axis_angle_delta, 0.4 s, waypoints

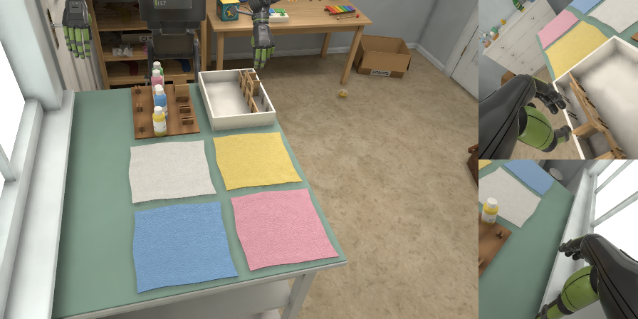R 500 -297 1062, 0 0 -100, 100 0 0, 96, tips 15 -12 123, 21 106 124, 4 106 125, -13 107 122, -28 104 102. L 467 293 958, 7 -2 -100, -100 -3 -7, 26, tips 15 -27 124, 24 -67 125, 6 -67 125, -10 -40 66, -22 -39 59. Base. Camera 1691 -54 1682, -69 18 -70, 18 98 7

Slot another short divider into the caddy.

right position: 0.0 0.0 0.0; rotation: 0.98 -0.19 0.05 0.1; thumb: 0.0 0.0 0.0
left position: 0.0 -0.1 0.6; rotation: 0.66 0.70 -0.28 0.1; gripper: 2.6; thumb: 0.0 0.0 0.0; index: 0.0 0.0 0.0; middle: 0.0 0.0 0.0; ring: 0.0 0.0 0.0; little: 0.0 0.0 -0.1
base: 0.0 0.0 0.0
